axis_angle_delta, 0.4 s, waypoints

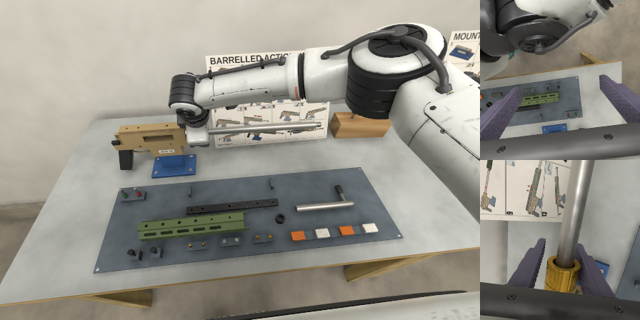R 608 56 911, 50 0 -86, -86 0 -50, 48. L 166 257 1210, 0 0 -100, 0 100 0, 128. Base. Head -6 51. Camera 146 -8 1347, 63 -7 -78, -10 -99 0

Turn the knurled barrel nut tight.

right position: -3.3 0.0 3.6; rotation: 0.41 0.16 -0.90 0.1; gripper: 4.7
left position: 0.0 0.0 0.0
base: 0.0 0.0 0.0
